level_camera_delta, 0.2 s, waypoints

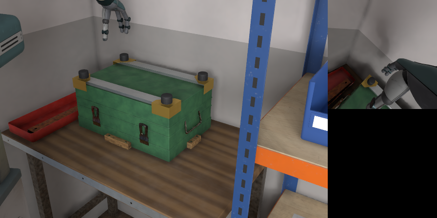R -172 337 1226, -5 100 4, 50 -1 87, 91, tips 15 -6 124, 21 100 126, 4 100 126. Base. Camera 634, 0 46 89, 100 1 0

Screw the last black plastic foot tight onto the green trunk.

R480478456498497499505t500493499i500506498m500506499 B500500500
